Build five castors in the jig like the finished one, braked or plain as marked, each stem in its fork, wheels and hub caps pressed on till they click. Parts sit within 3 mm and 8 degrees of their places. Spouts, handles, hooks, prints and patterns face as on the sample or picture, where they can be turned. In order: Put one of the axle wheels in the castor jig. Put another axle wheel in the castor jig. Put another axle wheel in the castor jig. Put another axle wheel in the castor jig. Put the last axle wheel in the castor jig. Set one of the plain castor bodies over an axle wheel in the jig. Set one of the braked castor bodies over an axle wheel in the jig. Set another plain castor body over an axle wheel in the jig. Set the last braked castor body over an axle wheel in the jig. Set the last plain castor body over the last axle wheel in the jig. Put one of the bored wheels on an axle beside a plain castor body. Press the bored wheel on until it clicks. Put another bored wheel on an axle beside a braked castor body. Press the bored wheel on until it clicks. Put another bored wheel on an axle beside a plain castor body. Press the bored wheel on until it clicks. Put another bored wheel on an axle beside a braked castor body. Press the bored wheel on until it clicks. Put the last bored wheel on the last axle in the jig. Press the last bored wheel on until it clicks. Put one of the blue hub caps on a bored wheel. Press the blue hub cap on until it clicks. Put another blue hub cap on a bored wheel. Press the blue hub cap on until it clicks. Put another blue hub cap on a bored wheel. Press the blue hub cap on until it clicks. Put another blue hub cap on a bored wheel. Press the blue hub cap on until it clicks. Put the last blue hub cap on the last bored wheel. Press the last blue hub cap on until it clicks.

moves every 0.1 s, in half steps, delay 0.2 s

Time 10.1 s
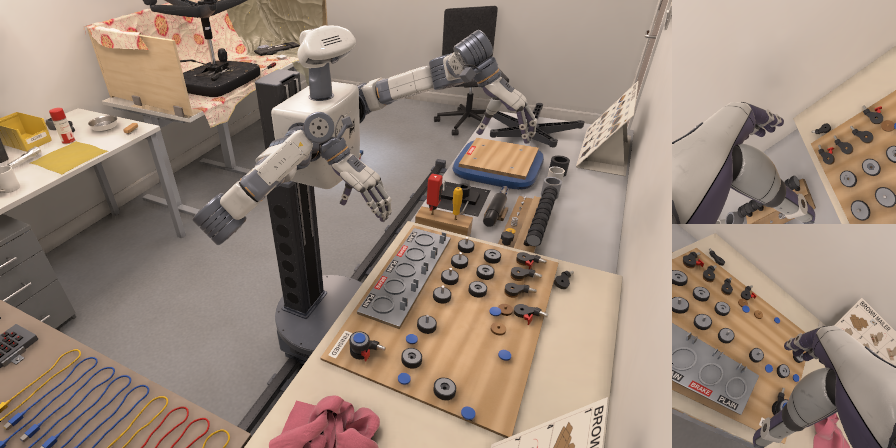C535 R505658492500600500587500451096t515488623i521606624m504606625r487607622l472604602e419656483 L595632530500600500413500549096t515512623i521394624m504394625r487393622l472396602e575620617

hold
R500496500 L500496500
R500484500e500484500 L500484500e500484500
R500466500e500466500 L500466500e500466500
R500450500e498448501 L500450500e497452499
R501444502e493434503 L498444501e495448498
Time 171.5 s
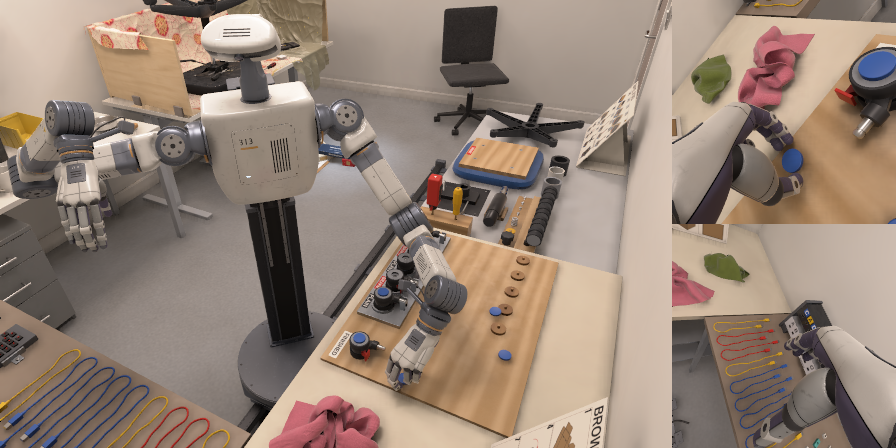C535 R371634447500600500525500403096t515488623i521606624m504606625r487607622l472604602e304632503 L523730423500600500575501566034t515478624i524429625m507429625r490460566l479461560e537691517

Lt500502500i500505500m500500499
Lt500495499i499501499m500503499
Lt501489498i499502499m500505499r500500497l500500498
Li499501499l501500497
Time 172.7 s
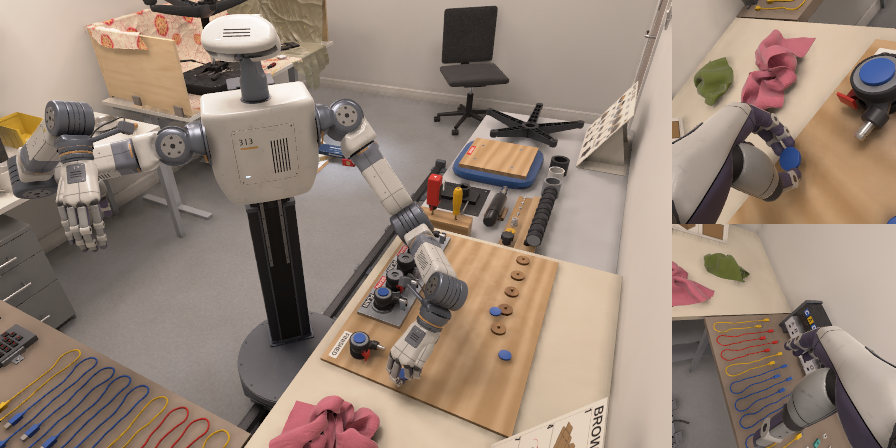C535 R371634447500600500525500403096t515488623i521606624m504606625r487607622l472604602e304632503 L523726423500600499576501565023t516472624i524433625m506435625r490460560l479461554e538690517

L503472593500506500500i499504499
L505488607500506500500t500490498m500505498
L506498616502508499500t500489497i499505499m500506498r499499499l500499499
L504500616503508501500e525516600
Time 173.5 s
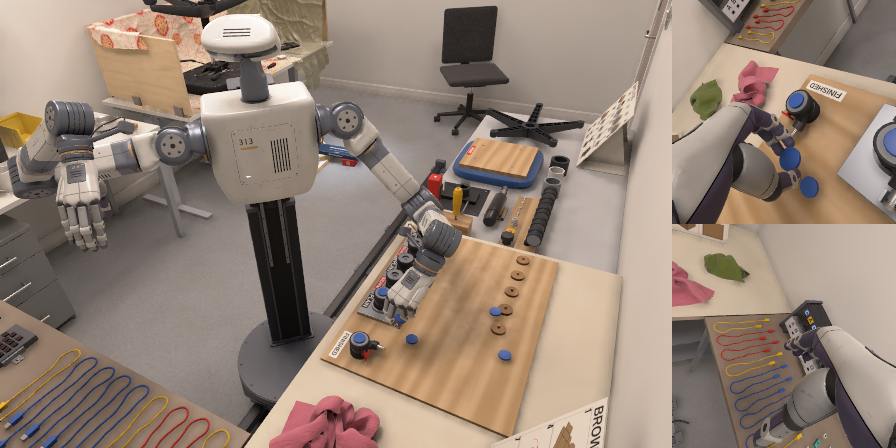C535 R371634447500600500525500403096t515488623i521606624m504606625r487607622l472604602e305633503 L524714456500600499581500558023t515472624i524433625m506435625r490458556l478459551e549693544

L504502616503508501500
L504500612503508501500e504482610
L504500606502506499500e495482605
L503500591502506499500e489484590
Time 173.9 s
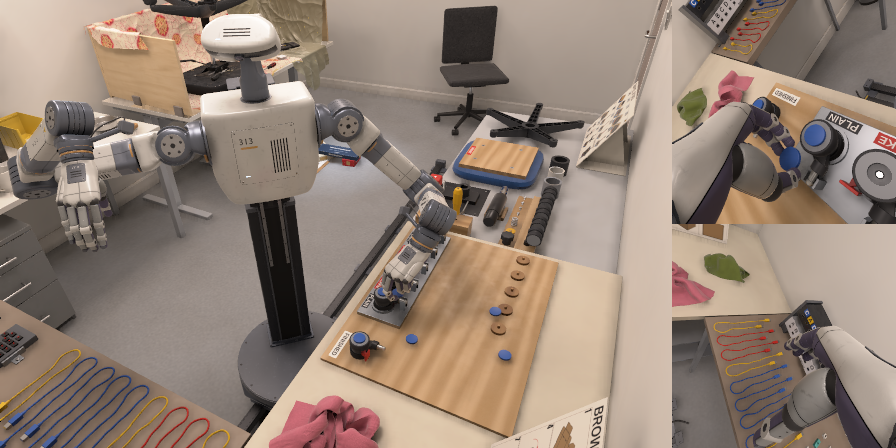C535 R371634447500600500525500403096t515488623i521606624m504606625r487607622l472604602e305633503 L525714479500600499584500555023t515472624i524433625m506435625r490457556l478459551e553691566

L502502566
L501500542
L501500519
hold
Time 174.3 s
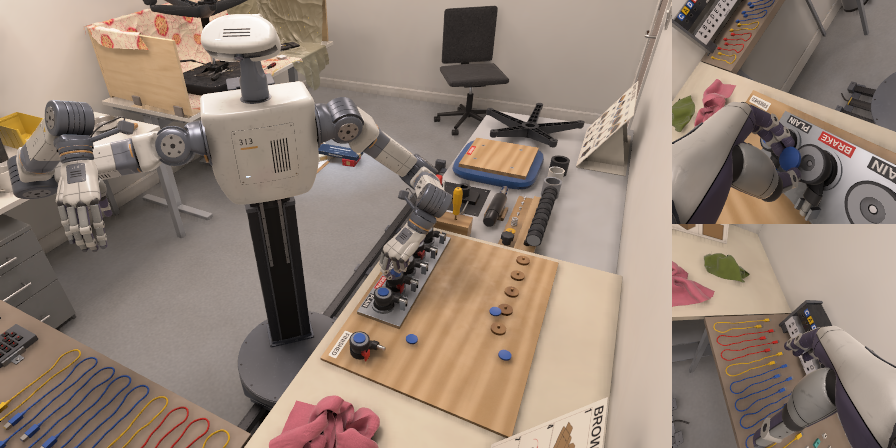C535 R370634447500600500525500403096t515488623i521606624m504606625r487607622l472604602e305633503 L526714497500600499586500552023t515472624i524433625m506435625r490457556l478459551e551688584

hold
hold
L503506501498500501500
L503510501497500503500
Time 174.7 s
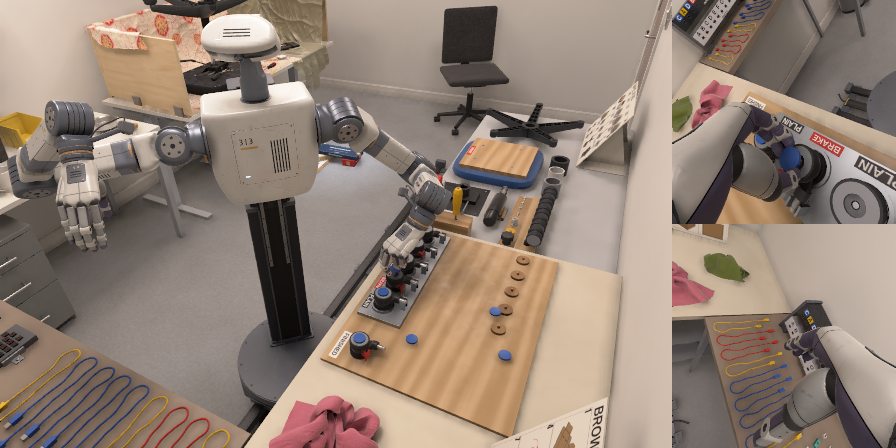C535 R370634447500600500525500403096t515488623i521606624m504606625r487607622l472604602e304632503 L526714499500600500586500551023t515472624i524433625m506435625r490457556l478459551e551688586

L501514502t499490498
L500514500
L500512500
Lt500492498i499503499m500505498
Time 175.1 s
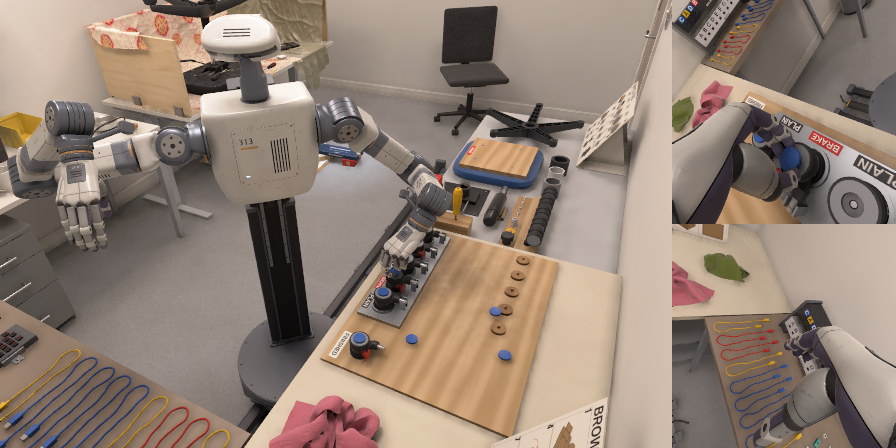C535 R371634447500600500525500403096t515488623i521606624m504606625r487607622l472604602e304632503 L526716499499600499586502551023t515472624i524433625m506435625r490457556l478459551e549688588

Lt500497500i500501500m500502500
Lt500501500i500499500m500499500
Lt500503500i500497500m500497500
L500500500t501503500i500496500m500497500
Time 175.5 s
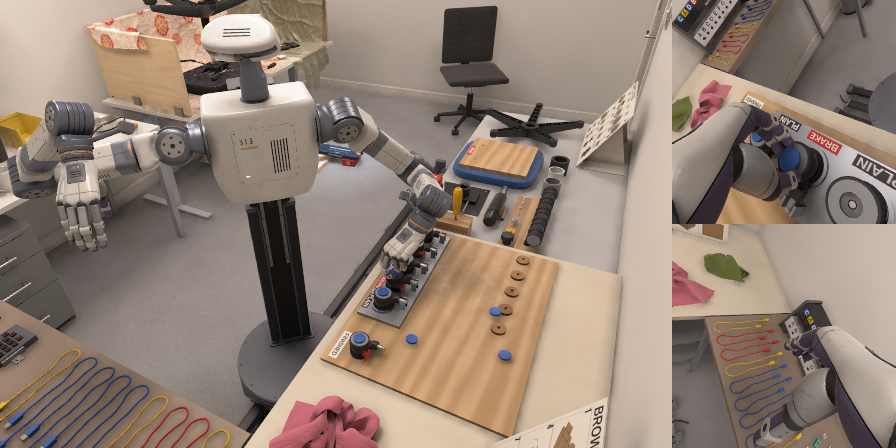C535 R370634447500600500525500403096t515488623i521606624m504606625r487607622l472604602e304632503 L526717499499600499586502551024t514473625i524433625m506434626r490457556l478459551e549688588

hold
Li500499500m500498500r500501501l500501501
Li500501500r500502503l501502502
L500496500i500501500r500502506l501502505
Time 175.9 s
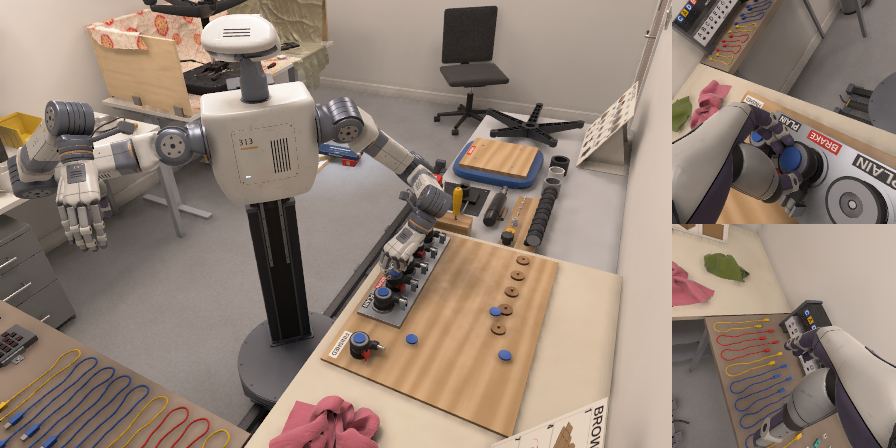C535 R371634447500600500525500403096t515488623i521606624m504606625r487607622l472604602e304632503 L526717499499600499586502551031t515476625i524429625m506431626r490457556l478459551e549688588

L499488498501500497500r500500505
L499484498t500494500i500504500m501505500r500500507l500500506
L497488499
L497492499502500499500t500494500i500505500m500505500l500500503
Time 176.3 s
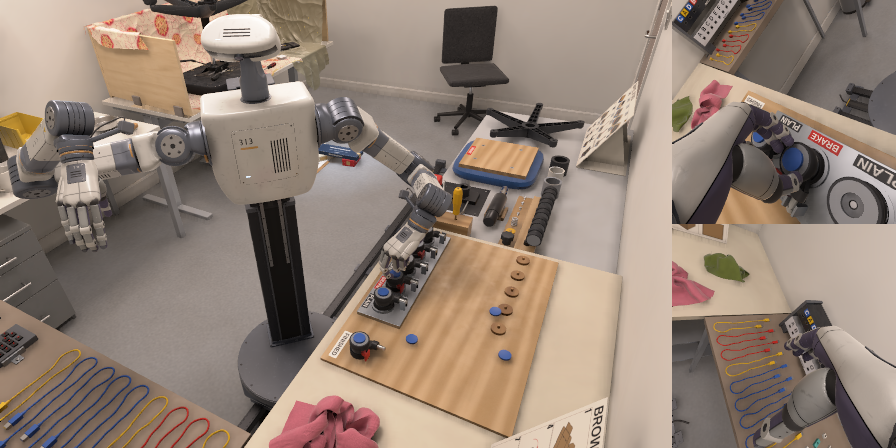C535 R371634447500600500525500403096t515488623i521606624m504606625r487607622l472604602e304632503 L526715499500600499586501551031t515476625i524430625m506430625r490459562l479461556e549688588

Lt500495500i500505500m500506500
Lt500495500i500505500m500506500
Lt500495500i500505500m500506500
L500502500t500495500i500505500m500506500
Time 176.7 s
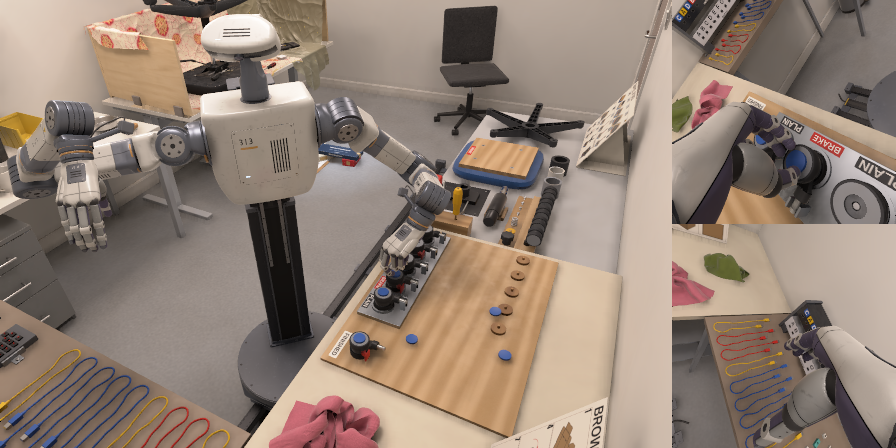C535 R370634447500600500525500403096t515488623i521606624m504606625r487607622l472604602e304632503 L526714499500600500586500551016t515469625i524437625m506438626r490459566l479461559e551687586

L500504500t500495500i500505500m500506500
L500506500t500495500i500505500m500506500
L500510500t500494500i500505500m500505500
L503516501t500495500i500505500
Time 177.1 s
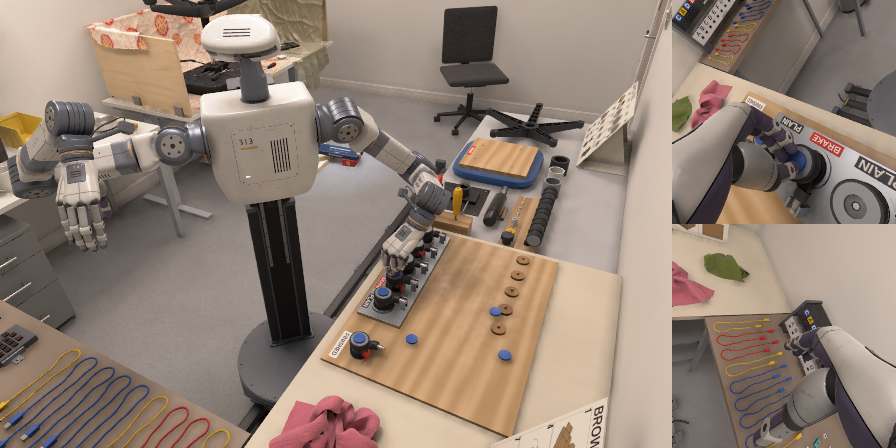C535 R370634447500600500525500403096t515488623i521606624m504606625r487607622l472604602e304632503 L526714499500600500586500551003t515463625i524443625m507445626r490459566l479461559e551687586

L503522503t500497499i499501500m500502499
L505530502t500489496i499504498m499505497r500500499l500500499
L508538503t501481493i498508497m499508496r500500497l501500497
L507540502t502478491i498511496m499510495
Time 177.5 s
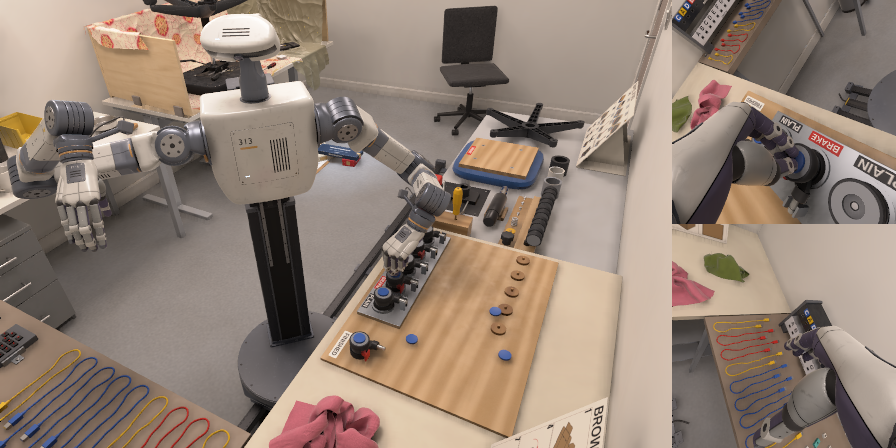C535 R370634447500600500525500403096t515488623i521606624m504606625r487607622l472604602e305632503 L526715499500600499586500551000t515460625i524447626m506449625r490459566l479461559e550688587

Lr499500497l501499497
Lm499508496r499500497l500500498
Li497507497m499507496l500500498
Lt501481492r500500497l500500498
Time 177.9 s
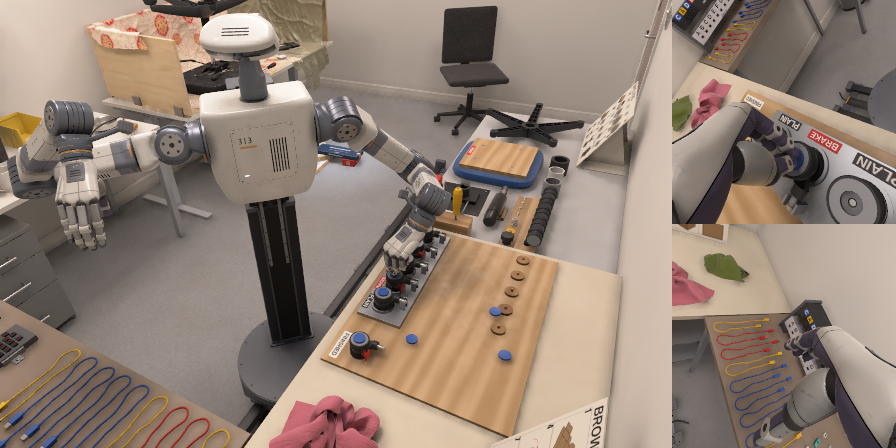C535 R370634448500600500525500403096t515488623i521606624m504606625r487607622l472604602e305633503 L526716500501600499586500551000t516457624i524449625m506452624r490459562l479460556e550687587

Ll500499498
L501528497
L499518496t502481492i499508497r500499497l500499498
L499510496
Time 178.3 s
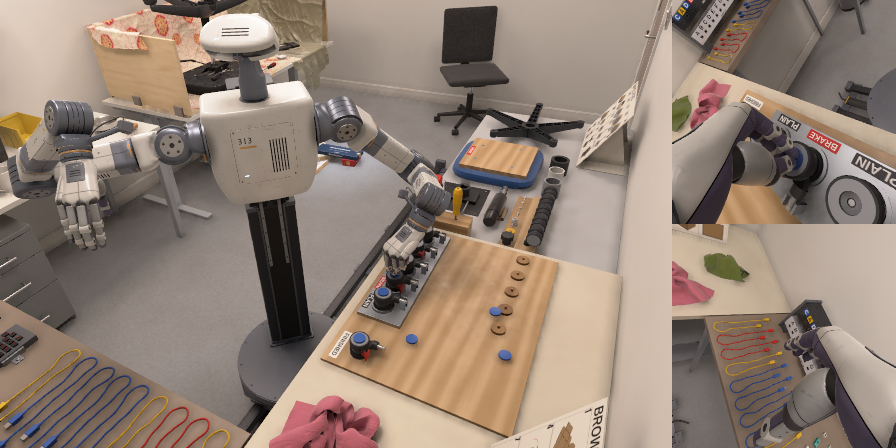C535 R370634448500600500525500403096t515488623i521606624m504606625r487607622l472604602e305633503 L526716500501600499586500551000t515456624i523449625m506452624r490460559l478460553e550687587

L496500495
L497484493t501491496i499500499m500499499r500500501l500500501
L497472482t500509500i501489501m500486501l500500503
L504478449t499522500i500485500m501477501r500501506l501503505e519504443
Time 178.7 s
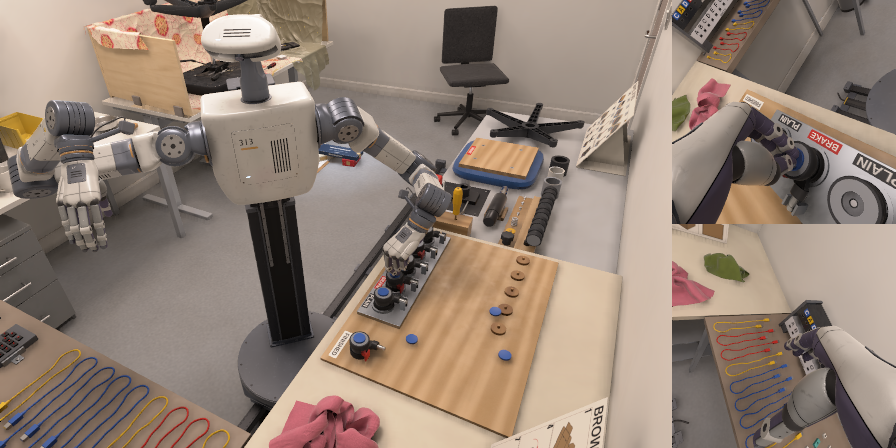C535 R371634447500600500525500403096t515488623i521606624m504606625r487607622l472604602e304632503 L526715499500600500586499551000t516455624i524449625m506452624r490459557l478459552e551687587

L510498415t499523501i501484500m500480501l501502506e518512412
L515516389i499487500e512518392
L515524383i499493500r500500502e502518388
L515528383r500500502l500500501e492518390
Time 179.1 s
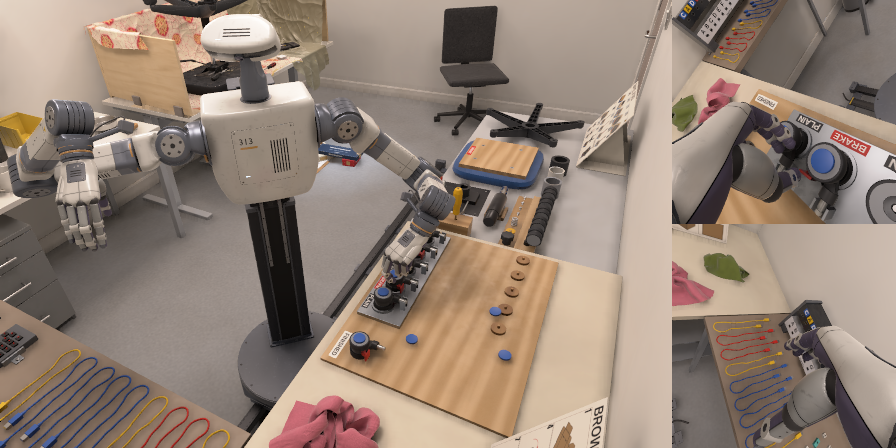C535 R370633447500600500525500403096t515488623i521606624m504606625r487607622l472604602e304632504 L527713488500600500586500551029t515475624i525433625m507430625r490460563l479461558e554688577

L515526387r500500502e486514392
L513526394r500500502
L511524406
L509518428
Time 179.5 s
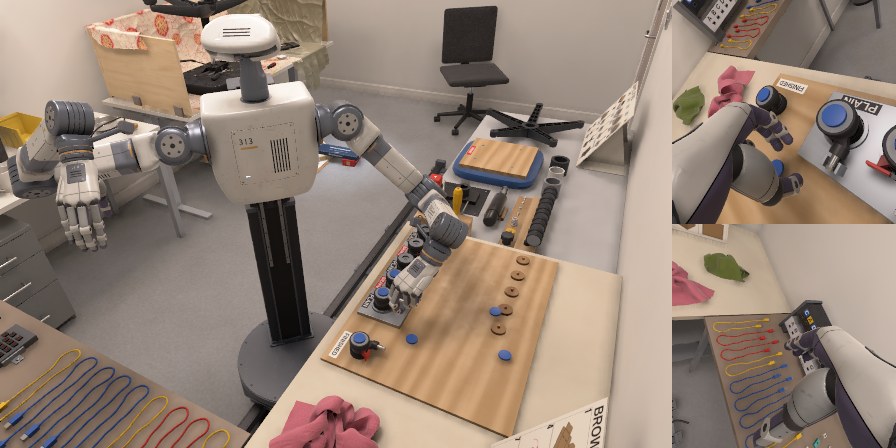C535 R370634447500600500525500403096t515488623i521606624m504606625r487607622l472604602e304632503 L530718465500600501586500551036t515479624i524428625m506428625r490460565l478461559e553691555

L504512455
L503506480
hold
hold
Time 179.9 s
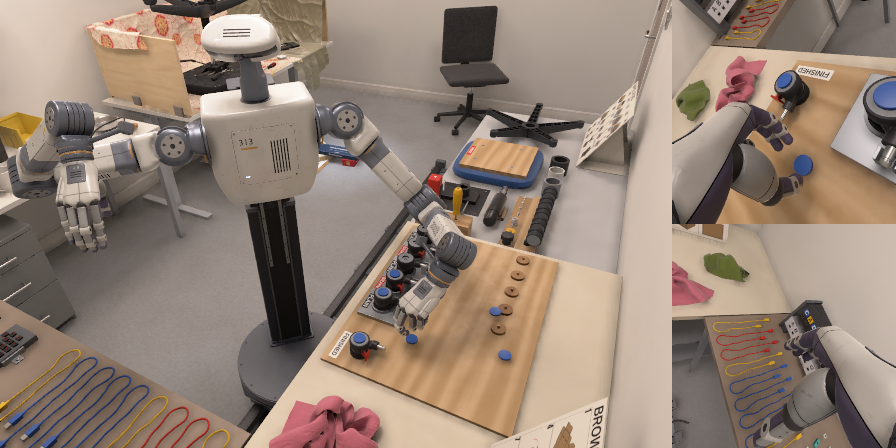C535 R371634447500600500525500403096t515488623i521606624m504606625r487607622l472604602e304632503 L531721453500600500586500551036t515479624i524428625m506428625r490460566l478461559e551692541

hold
hold
L500510500
L500524500
L500538500
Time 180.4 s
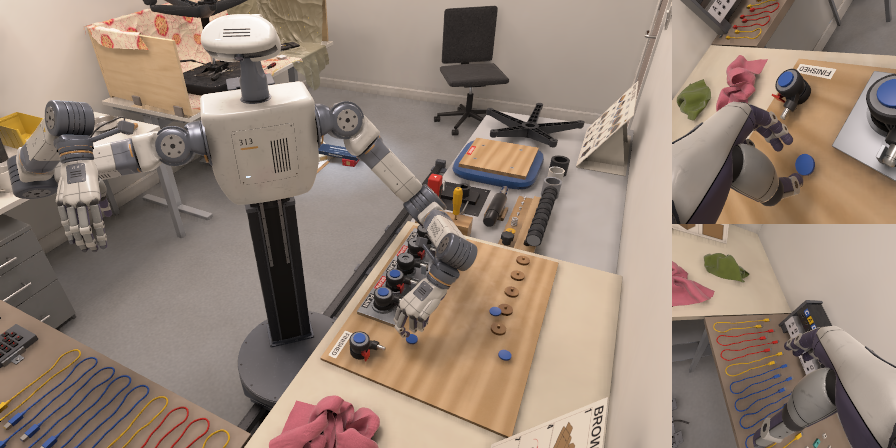C535 R371634447500600500525500403096t515488623i521606624m504606625r487607622l472604602e304632503 L532721452500600500586500551036t515479624i524428625m506428625r490460566l478461559e551692540

L500544500
L500540500
L500530500498500501500t500494500i500505500m500506500
L500516500t500498500i500501500m500501500
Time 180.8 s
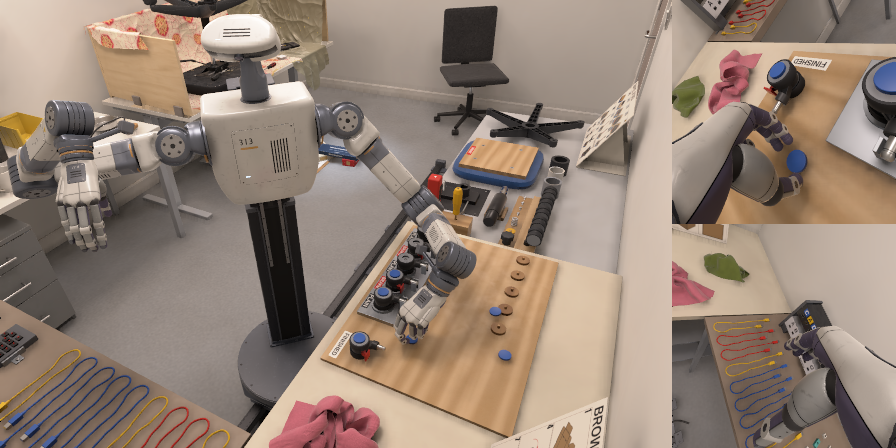C535 R371634447500600500525500403096t515488623i521606624m504606625r487607622l472604602e304632503 L532728452500600500586500551036t515479624i524428625m506428625r490460566l478461559e549693541

L500508500t500494499i500502499m500502499r500500499l500499499
Lt500496500i500504500m500505500r499500500l500499500
Lt500497500i500503500m500504500r500500501
Lt500503501i500500501m500504501r500500501
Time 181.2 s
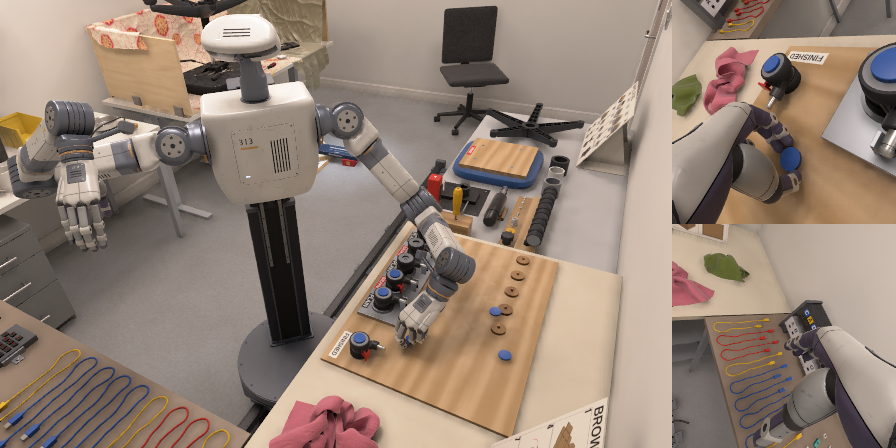C535 R371634447500600500525500403096t515488623i521606624m504606625r487607622l472604602e304632503 L532731452500600499586501551028t515474624i524431625m506431625r490460566l478461559e548694542

Lt500498500i500499500m500499500
Lt500493498i500502499m500501499r500500498l501500499
L500492500t500491498m500501499r500500497l501500497
L500478500t500495499m500503499r500500497
L500452500i499503500m500504499r500500497
